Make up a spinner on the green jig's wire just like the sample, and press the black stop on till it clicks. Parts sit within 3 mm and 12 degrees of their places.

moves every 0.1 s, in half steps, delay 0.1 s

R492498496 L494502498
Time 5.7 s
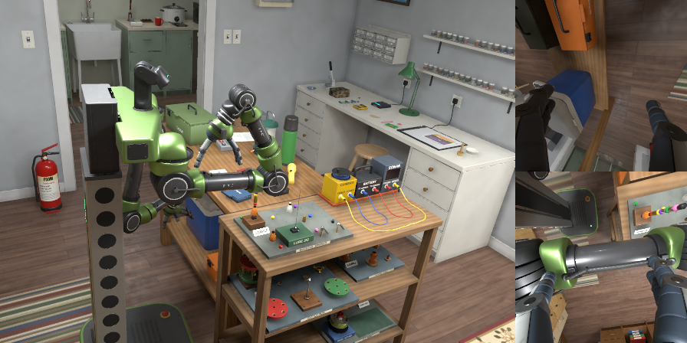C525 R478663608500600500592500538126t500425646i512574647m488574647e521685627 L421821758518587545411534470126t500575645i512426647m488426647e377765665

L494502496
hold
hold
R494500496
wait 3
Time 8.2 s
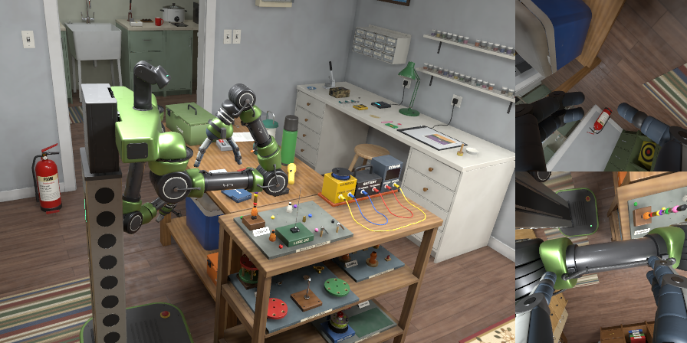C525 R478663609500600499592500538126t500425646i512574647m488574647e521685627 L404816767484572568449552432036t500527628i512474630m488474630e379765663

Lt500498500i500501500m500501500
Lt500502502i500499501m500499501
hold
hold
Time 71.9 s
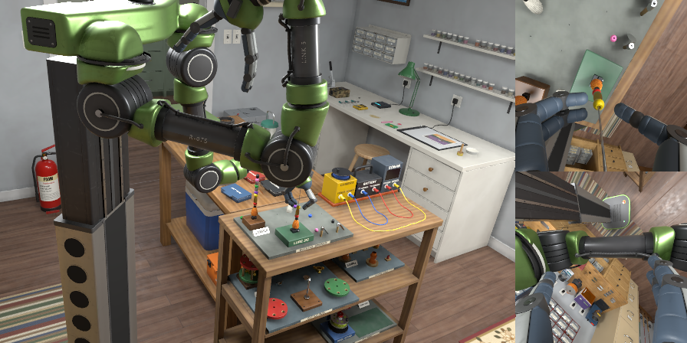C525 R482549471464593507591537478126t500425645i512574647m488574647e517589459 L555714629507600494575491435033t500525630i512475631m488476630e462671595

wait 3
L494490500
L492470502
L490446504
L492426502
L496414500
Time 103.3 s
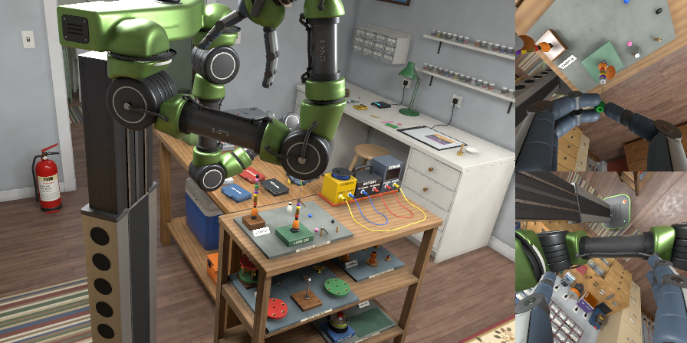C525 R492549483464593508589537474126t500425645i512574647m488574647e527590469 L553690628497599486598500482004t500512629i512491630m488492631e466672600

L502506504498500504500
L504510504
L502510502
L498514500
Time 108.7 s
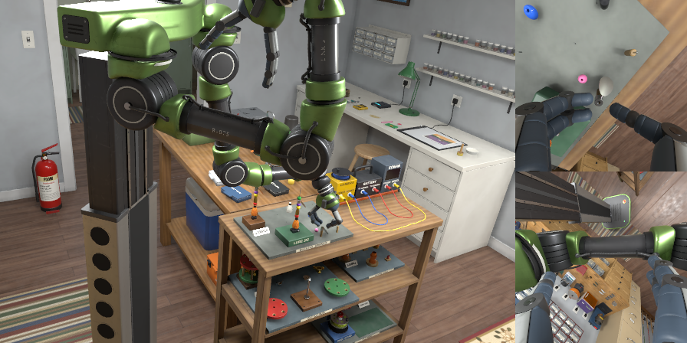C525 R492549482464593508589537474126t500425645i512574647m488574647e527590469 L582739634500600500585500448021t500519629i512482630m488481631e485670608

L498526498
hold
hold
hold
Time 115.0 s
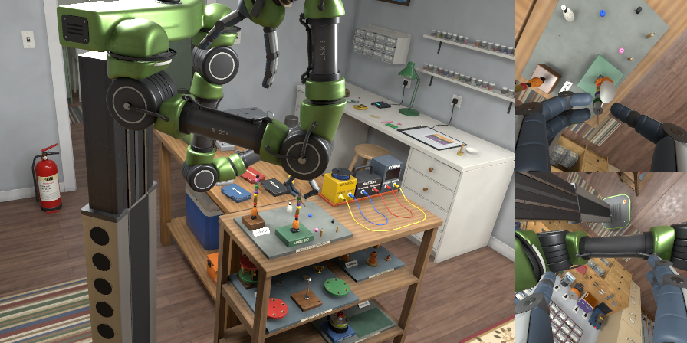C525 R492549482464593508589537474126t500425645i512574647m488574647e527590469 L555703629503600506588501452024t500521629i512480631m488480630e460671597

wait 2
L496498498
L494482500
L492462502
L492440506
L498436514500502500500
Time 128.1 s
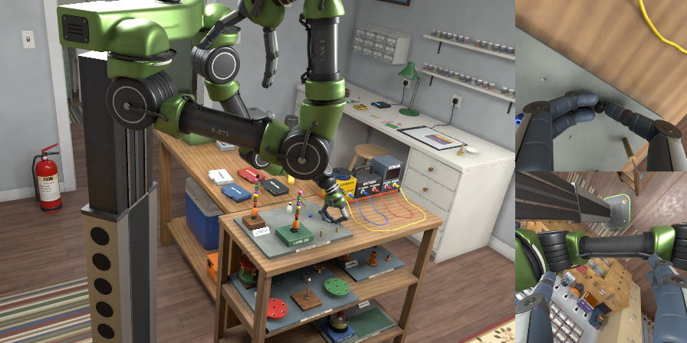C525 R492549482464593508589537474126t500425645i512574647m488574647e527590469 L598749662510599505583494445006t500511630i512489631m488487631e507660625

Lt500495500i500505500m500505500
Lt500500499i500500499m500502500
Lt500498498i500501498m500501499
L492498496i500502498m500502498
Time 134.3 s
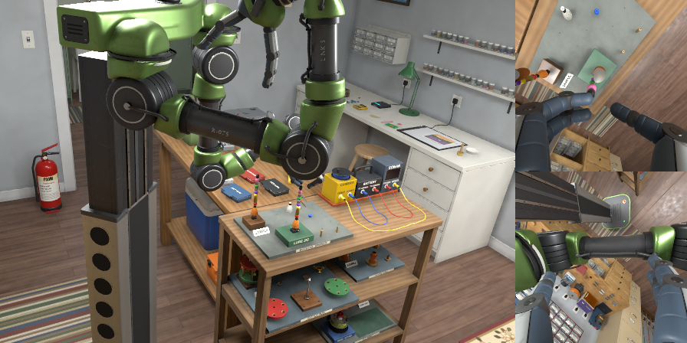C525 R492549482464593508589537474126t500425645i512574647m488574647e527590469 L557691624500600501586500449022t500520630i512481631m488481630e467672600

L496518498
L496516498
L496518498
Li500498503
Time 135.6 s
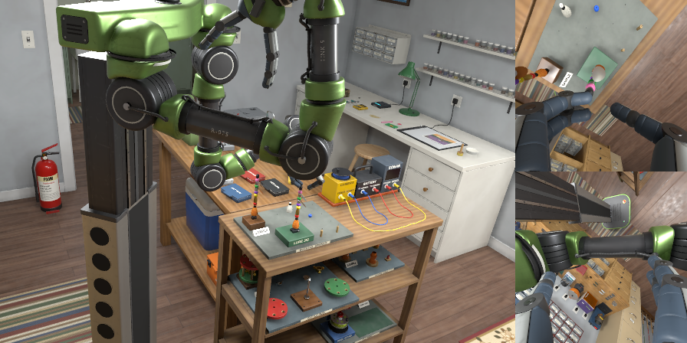C525 R493549483464593508589537474126t500425645i512574647m488574647e527590470 L556689624499600500586501449024t500520630i512478634m488481630e467672601

L448410489i500502497
L440410486i500503496
L444422487
L456438489
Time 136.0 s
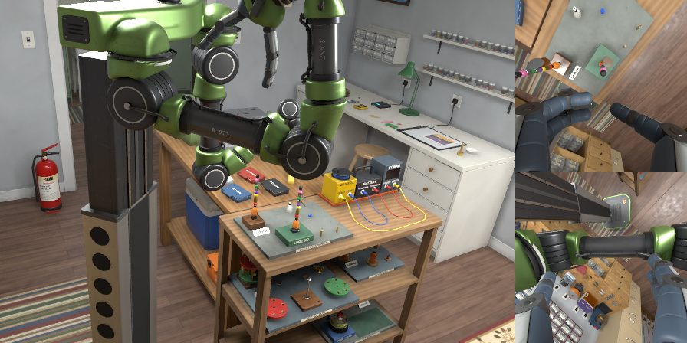C525 R492549482464593508589537474126t500425645i512574647m488574647e527590469 L548673622500600500586500449022t500520630i512481631m488481630e468672601

L472464493
hold
hold
hold
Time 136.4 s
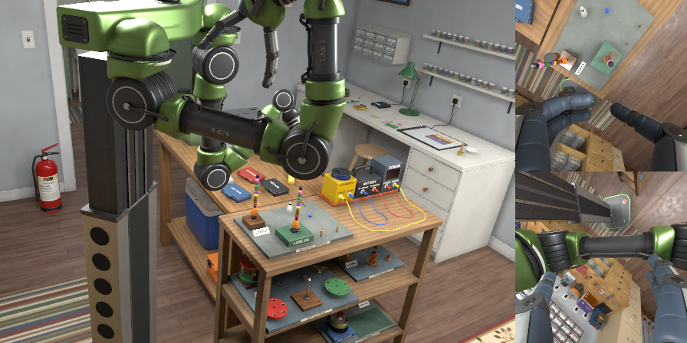C525 R492549483464593508589537474126t500425645i512574647m488574647e527590469 L545668622500600500586500449022t500520630i512481631m488481630e470672602

hold
hold
hold
hold
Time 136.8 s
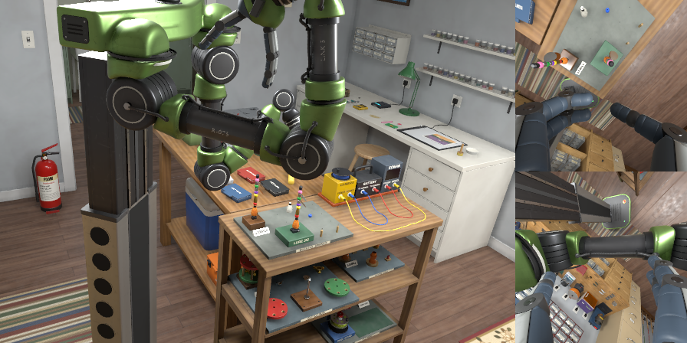C525 R492549482464593508589537474126t500425645i512574647m488574647e527590469 L544668621500600500586500449022t500520630i512481631m488481630e470672602

hold
hold
hold
hold
hold
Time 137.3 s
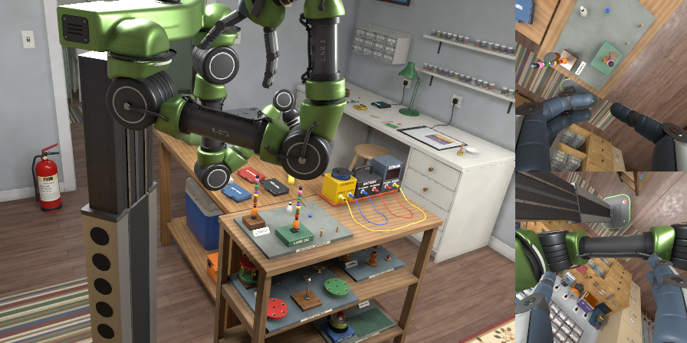C525 R492549482464593508589537474126t500425645i512574647m488574647e527590469 L545668622500600500586500449022t500520630i512481631m488481630e470672602

hold
hold
hold
hold
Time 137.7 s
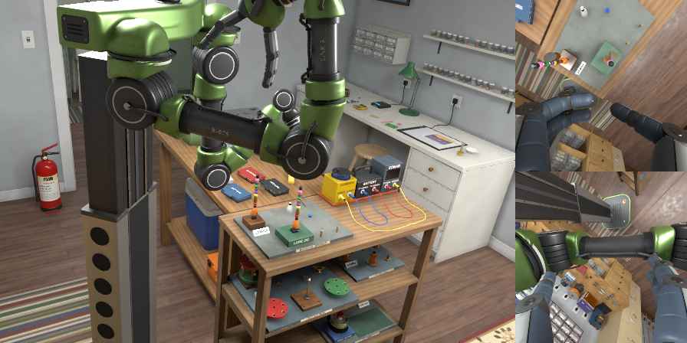C525 R492549482464593508589537474126t500425645i512574647m488574647e527590469 L544668621500600500586500449022t500520630i512481631m488481630e470672602

hold
hold
hold
hold
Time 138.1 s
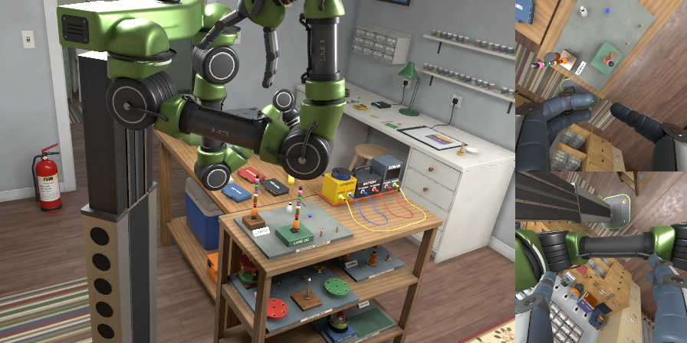C525 R492549482464593508589537474126t500425645i512574647m488574647e527590469 L544668621500600500586500449022t500520630i512481631m488481630e470672602

done
